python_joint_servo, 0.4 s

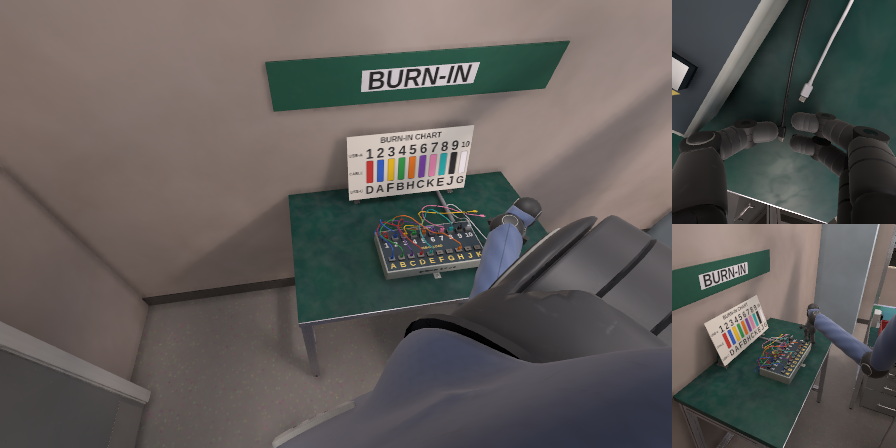R joints 0 15 62 88 25 -95 -5, 291 -914 9, -2 -13 -99, 14 -98 13, 14, tips 0 -19 159, 15 18 159, -15 18 160. Torso joints 943. Base. Head -35 50. Camera 113 -54 954, 53 -36 -77, -57 -82 0
arm.servo_j([0.005, 0.257, 1.074, 1.527, 0.439, -1.650, -0.086])
arm.gripper.move(0.014)
arm.move_thumb(0.000, -0.019, 0.159)
arm.move_index(0.015, 0.018, 0.159)
arm.move_middle(-0.015, 0.018, 0.160)
torso.move(0.943)
base.move(0.000, 0.000, 0.000)
head.move(-0.610, 0.874)

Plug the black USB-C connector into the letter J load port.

arm.servo_j([-0.006, 0.257, 1.052, 1.530, 0.455, -1.643, -0.059])
arm.gripper.move(0.000)
arm.move_thumb(0.000, -0.008, 0.154)
arm.move_index(0.015, 0.010, 0.157)
arm.move_middle(-0.015, 0.010, 0.157)
base.move(0.000, 0.000, 0.001)
head.move(-0.607, 0.873)
